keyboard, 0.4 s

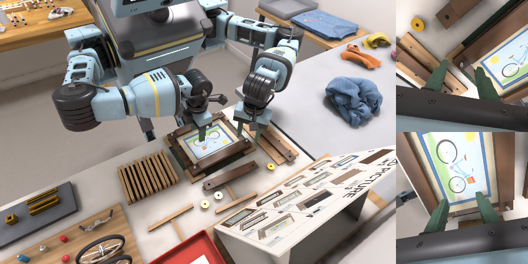R -9 616 538, 0 100 1, 48 1 -88, 49. L 167 620 529, 1 100 0, -92 1 40, 49. Base. Camera 706, -1 75 66, 100 1 0

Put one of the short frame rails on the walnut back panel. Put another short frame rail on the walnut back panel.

R> d47 r2 s70 e1 L> d51 r1 w26 q27
